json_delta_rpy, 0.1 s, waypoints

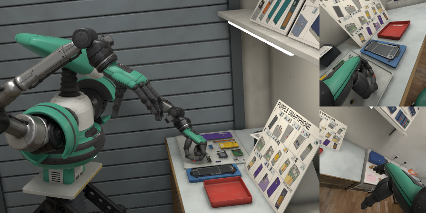R 414 -413 1301, 0 0 -100, 100 0 0, 96, tips 15 -12 123, 21 106 124, 4 106 125, -13 107 122, -28 104 102. L 389 338 864, -7 -29 -95, -97 25 -1, 0, tips 18 -34 106, 18 -56 108, 6 -43 67, -10 -41 60, -21 -40 55. Base. Camera 797 -1554 1650, -26 93 -27, 96 25 -9

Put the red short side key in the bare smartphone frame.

{"right": {"position": {"x": -0.7, "y": -0.2, "z": -0.2}, "rotation": {"roll": 0.0, "pitch": -0.1, "yaw": 0.0}}, "left": {"position": {"x": 0.0, "y": -0.1, "z": 0.6}, "rotation": {"roll": 4.0, "pitch": -1.3, "yaw": -3.0}, "thumb": {"thumb_x": 0.0, "thumb_y": -2.1, "thumb_z": -1.2}, "index": {"index_x": 1.1, "index_y": 3.5, "index_z": -2.2}, "middle": {"middle_x": 0.0, "middle_y": 0.0, "middle_z": -0.2}, "ring": {"ring_x": -0.2, "ring_y": 0.6, "ring_z": 1.0}, "little": {"little_x": 0.7, "little_y": 0.5, "little_z": 0.3}}}
